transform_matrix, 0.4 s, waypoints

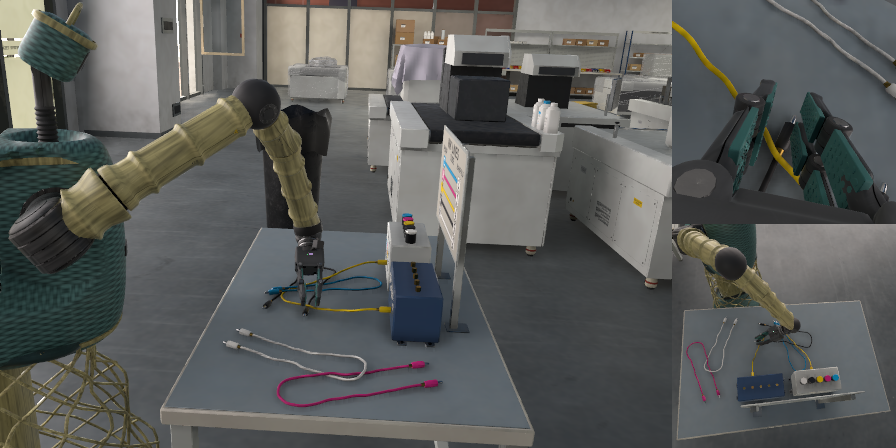R 667 -77 51, -17 -79 -59, -98 20 2, 26. Base. Camera 264 -1497 726, 30 91 -30, 95 -30 3
matrix: -0.102 -0.980 -0.169 0.667 -0.583 0.197 -0.788 -0.077 0.806 0.018 -0.592 0.051; gripper: 0.026
base: 0.000 0.000 0.000

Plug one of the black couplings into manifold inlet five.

matrix: 0.185 -0.959 0.216 0.682 -0.617 -0.285 -0.734 -0.093 0.765 0.003 -0.644 0.064; gripper: 0.032
base: 0.000 0.000 -0.001
